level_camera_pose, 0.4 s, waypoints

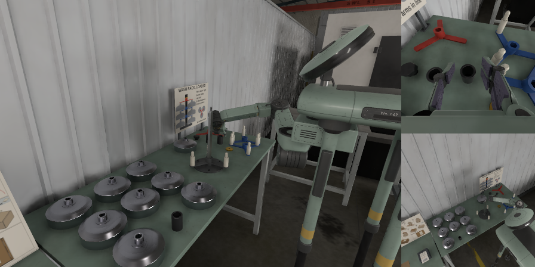R 141 486 1393, 22 62 76, 96 0 -28, 56. Base. Camera 568, 1 33 94, 100 -2 0
R535622598522562576596500472056 B500500500

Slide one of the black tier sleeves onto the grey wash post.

R536630601522562575596500472056
